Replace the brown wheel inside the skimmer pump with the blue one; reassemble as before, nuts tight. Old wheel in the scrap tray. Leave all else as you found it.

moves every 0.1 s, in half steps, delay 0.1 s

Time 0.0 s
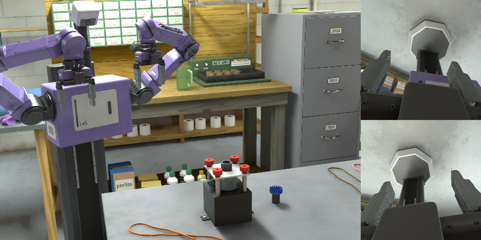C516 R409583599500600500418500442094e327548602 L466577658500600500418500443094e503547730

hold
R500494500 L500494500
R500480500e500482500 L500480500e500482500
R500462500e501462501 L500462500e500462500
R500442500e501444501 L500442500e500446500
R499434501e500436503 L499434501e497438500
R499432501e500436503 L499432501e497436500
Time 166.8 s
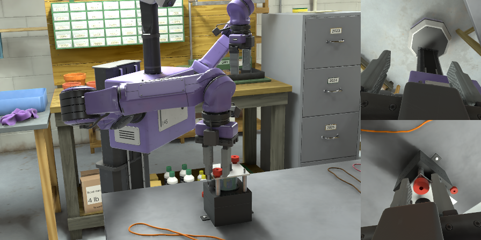C516 R517605498500600500410500543034e434560505 L549562628500600500449500414094e554532708

R489440568500474500500
R485458603500464500500
R480484626500458500500e486498503
R478520633500456500500
R480550629500456500500
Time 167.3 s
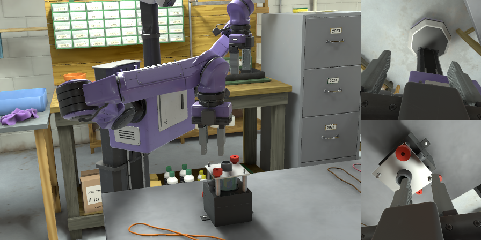C516 R515596510500600500404500528034e433556506 L549562628500600500449500414094e554532708

R482582612500456500500
R485604595501454501500
R488624572503454500500
R492630554503456500500e507544487
R493620535501462499500e506542489
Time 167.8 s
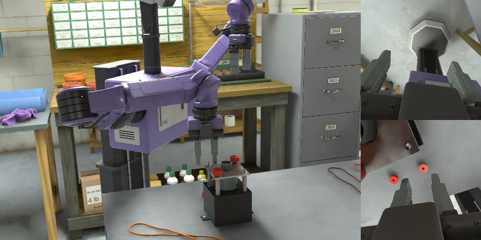C516 R512613532500600499400500496034e433560505 L549562628500600500449500414094e554532708

R496600521501468499500e508536491
R497572511501476499500e506526494
R499548504500484500500e504518496
R499528501
hold
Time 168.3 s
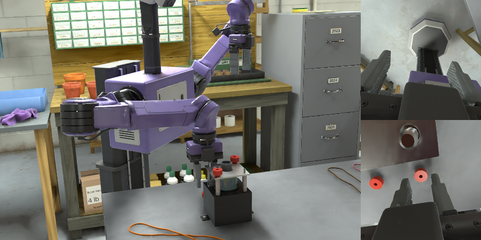C516 R511630535500600500403500478034e434567504 L549562628500600500449500414094e554532708

hold
hold
hold
R501518501
R501534501
R501546501
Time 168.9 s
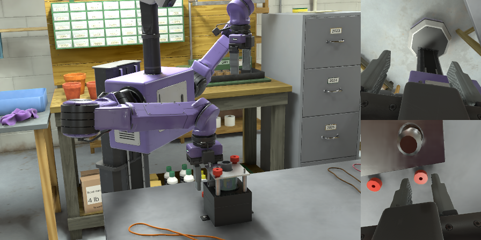C516 R511632535500600500403500477034e434567503 L549562628500600500449500414094e554532708

R500544500
R500530500
hold
hold
R499502501500500500466
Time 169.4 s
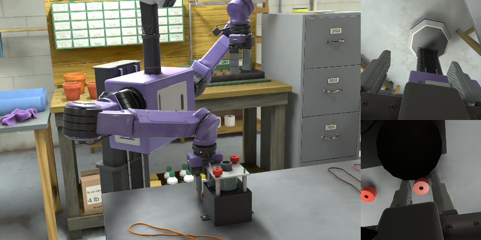C516 R511639535500600500403500477034e435569503 L549562628500600500449500414094e554532708

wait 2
R500500500
R500496500500498500500
R500478500500494500500
R501452499500486500500
R500420497500474500500
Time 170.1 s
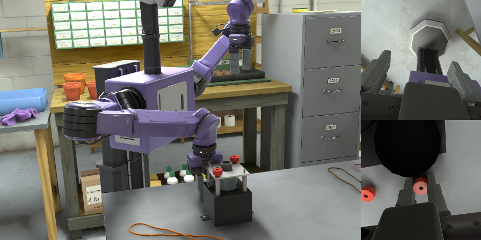C516 R511638536500600500403500476023e435569503 L549562628500600500449500414094e554532708

R501396496500464500500
R501382493500456500500e489476506
R501378490500452500500
R500378483500450500500
R501378476500450500500
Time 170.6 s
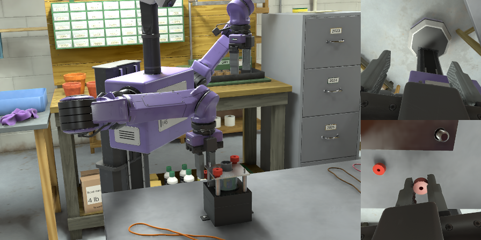C516 R512620535501600500411500455023e433565504 L549562628500600500449500414094e554532708

R501384462499450501500
R504394448499450501500
R505428426499452501500
R508464412499454501500
R507506417500458500500
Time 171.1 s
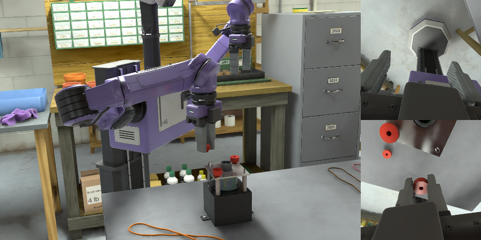C516 R512599527501600500430500428023e432560506 L549562628500600500449500414094e554532708

R504530434500466500500
R503532460500476500500e499530493
Re501518496
hold
hold
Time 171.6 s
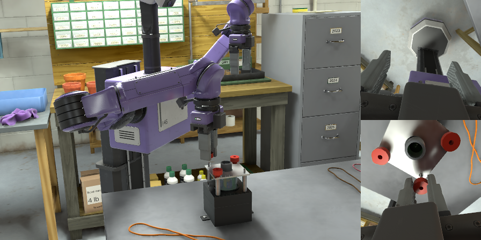C516 R513601515500600501447501415023e431564505 L549562628500600500449500414094e554532708

hold
hold
R499508499
R500516500
R500522500
R500524500
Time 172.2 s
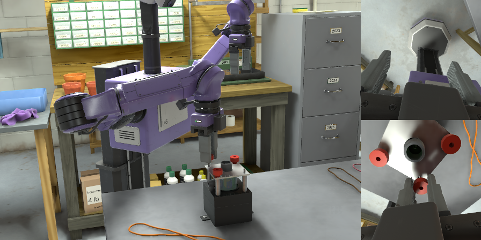C516 R513603515500600500448501415023e431564505 L549562628500600500449500414094e554532708

R500518500
hold
hold
hold
R499506499500500500510
R499506499500500500504
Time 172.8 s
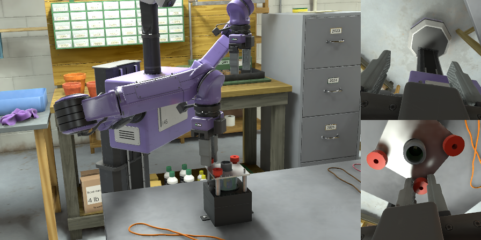C516 R513605515500600500448500415023e431565504 L549562628500600500449500414094e554532708

hold
hold
R501498499
R514498486
R527500473
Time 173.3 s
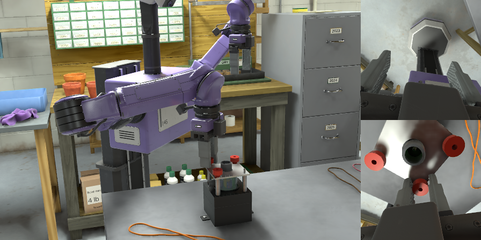C516 R513606515500600500448500415027e431565504 L549562628500600500449500414094e554532708

R531500483
R523500500
R486500526
R448500544
R437500533
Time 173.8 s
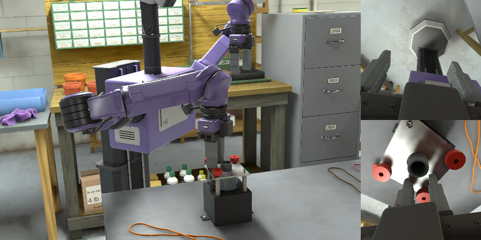C516 R517606514500600500448500415027e434564504 L550562628500600500449500414094e554532708

R453498513
R503498477
R548500457e542488494
R563502464
R547502487
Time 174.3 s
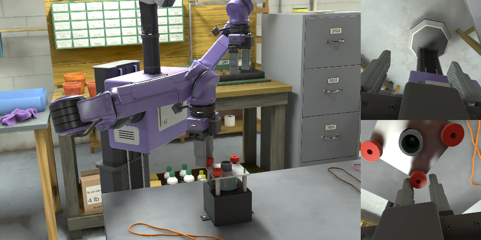C516 R511605516500600501448501414027e429565505 L549562629500600500449500414094e554532708

R496502518
R449500543
R438498534
R453498510
R504498476
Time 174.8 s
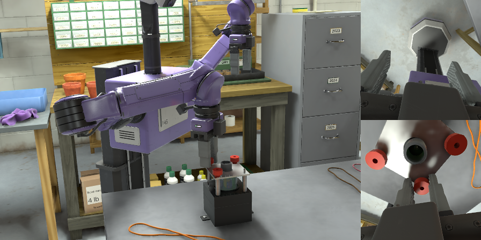C516 R511606517500600500448500415027e429566505 L549562628500600500449500414094e554532708

R549502456
R563502464
R547502484
R496502518
R451500541
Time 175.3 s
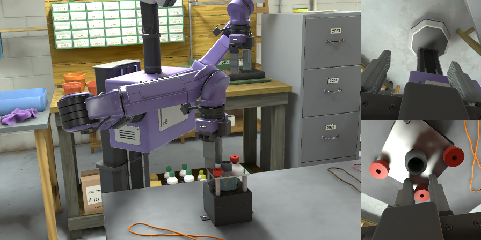C516 R517606513500600501448501415027e434564504 L550563628500600500449500414094e554532708

R438498534
R455498512
R504498479e504506499
R549500456e542490494
R563502464
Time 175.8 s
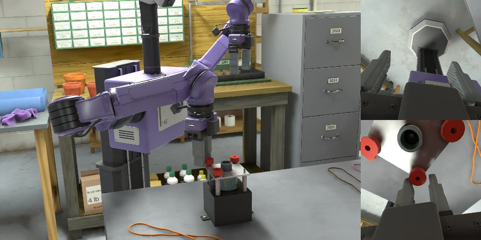C516 R509605517501600500448501415027e427566505 L549562628500600500449500414094e554532708

R547502484
R496502518
R449500543
R438498534
R455498512
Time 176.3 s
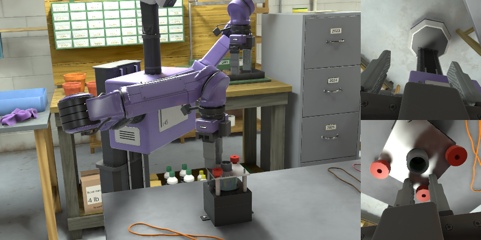C516 R515606515500600500448500415027e432564504 L550563627500600500449500414094e554532708

R506498477
R549500456
R563502464
R547502487
R496502518
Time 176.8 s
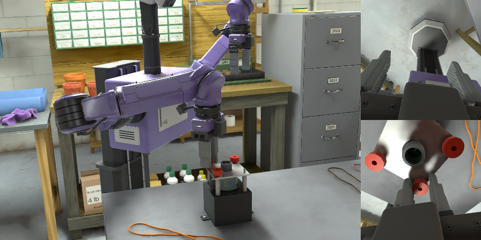C516 R513605515500600501448501414027e432564504 L549562629500600500449500414094e554532708

R449500543
R437498533
R451498513
R487498487
R518500473e516502496
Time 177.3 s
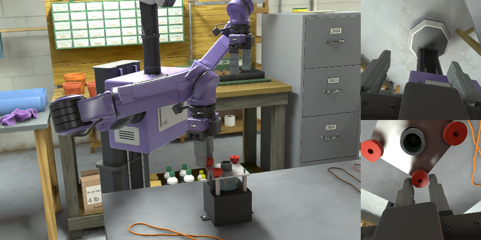C516 R509606517501600500448500415027e428566505 L549562628500600500449500414094e554532708

R530502479
R527502487
hold
hold
hold
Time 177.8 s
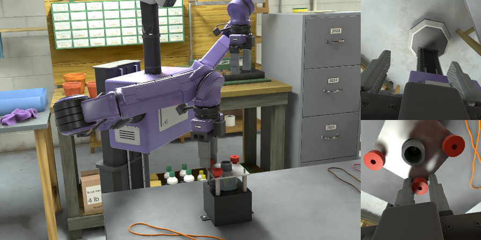C516 R513606515500600501448501414027e431565504 L550562628500600500449500414094e554532708

hold
hold
hold
R514500486
R525500474
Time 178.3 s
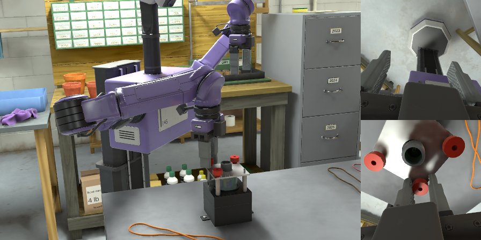C516 R513606515500600500448500415027e431565504 L549562628500600500449500414094e554532708

R532500481
R524500498
R486500526
R448500544
R437498533
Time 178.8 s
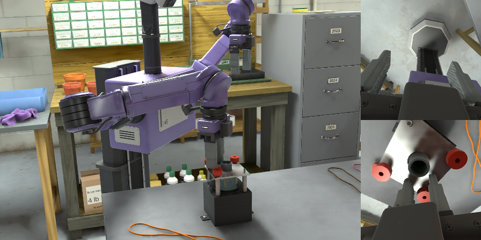C516 R516606514500600500448500415027e434564504 L550563627500600500449500414094e554532708

R452498512500500500500
R503498477
R548502457
R563502464
R548502486
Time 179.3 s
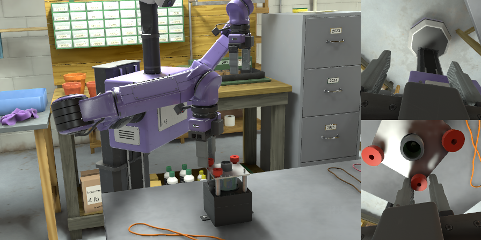C516 R513606515500600500448500414028e429565505 L549562629500600500449500414094e554532708

R496502518
R451500541
R437498533
R451498513
R487498487e492512500
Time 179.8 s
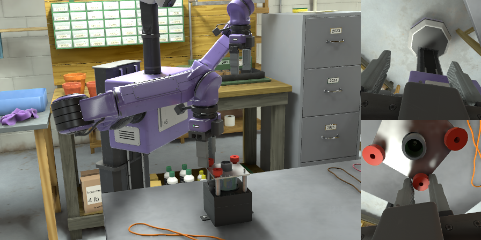C516 R510606517500600500448500415027e429565505 L549562628500600500449500414094e554532708

R521500473e518500496
R541502467
R545502466
R535502481
R523502497
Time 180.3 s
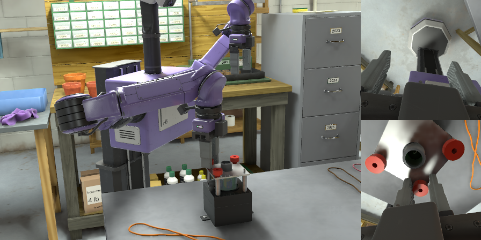C516 R514606514500600501448501414028e431565504 L550562628500600500449500414094e554532708

R503502511
R485500521
R470498527
R462498527
R465498516
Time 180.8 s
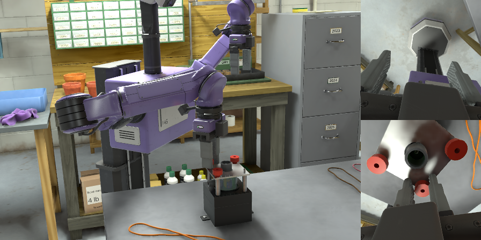C516 R513606516500600500448500415027e432564504 L550562627500600500449500414094e554532708

R475498500
R497498486
R515500479
R523502483
R520502489
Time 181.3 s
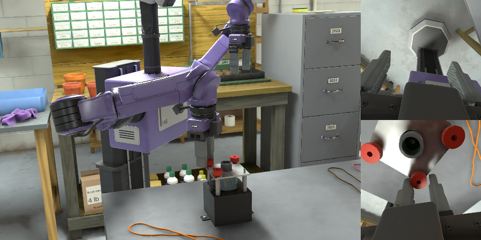C516 R511606516500600500448500414027e429566505 L549562628500600500449500414094e554532708

R511502497
hold
hold
hold
R500498500500500500473
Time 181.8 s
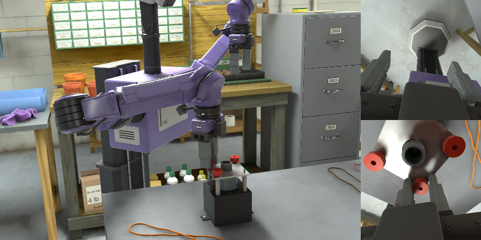C516 R513606515500600500448500415027e431564504 L549562628500600500449500414094e554532708

hold
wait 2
R500500497500506500500
R500500497500540500500
R501500499500582500500
R501500499500616500500e499494501
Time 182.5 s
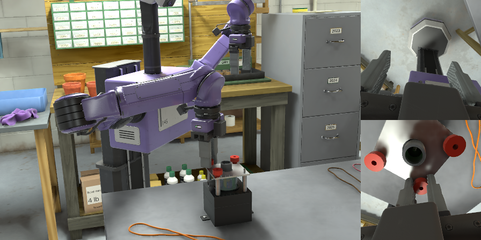C516 R513606515500600500447500415022e431564505 L549562628500600500449500414094e554532708

R500500497500632500500
R500500497500638500500
R500500497500640500500
R499500499500642500500
R499500499500636500500e496486504
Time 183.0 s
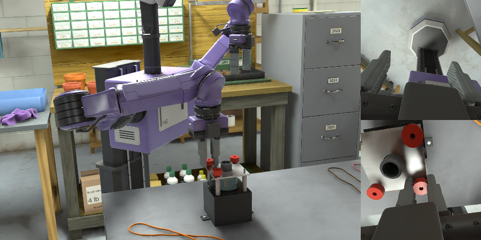C516 R513606515500600500402500481022e431562505 L549562628500600500449500414094e554532708

R500500500500604500500
hold
hold
hold
hold
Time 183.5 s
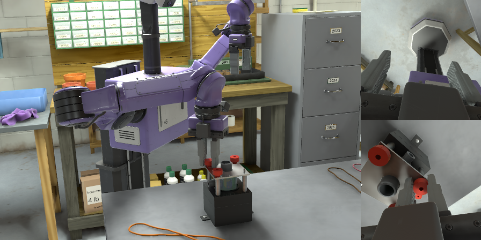C516 R513606515500600500409500541023e430560506 L549562628500600500449500414094e554532708

hold
R500500500500504500511
hold
hold
hold
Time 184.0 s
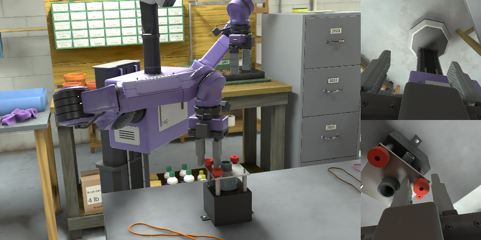C516 R513606515500600500409500542034e430560506 L549562628500600500449500414094e554532708

R500496500
R500478503500498500500
R506456508500494500500
R524444532500482500500
R547448561500470500500
